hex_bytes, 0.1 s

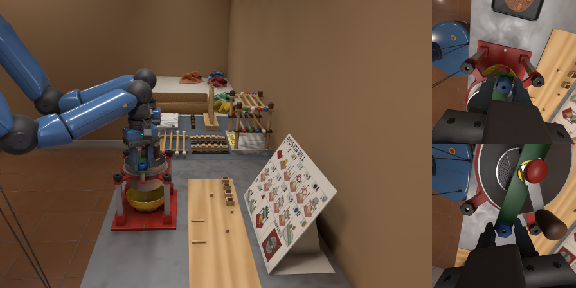R -209 459 945, 0 100 0, 82 0 58, 36. L -226 459 1132, 0 100 0, 99 0 12, 36. Base. Camera 683, 2 37 93, 100 -4 0

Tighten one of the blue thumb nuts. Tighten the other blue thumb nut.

8008008008038035DCE7A8008008008078025E3E7C800800800
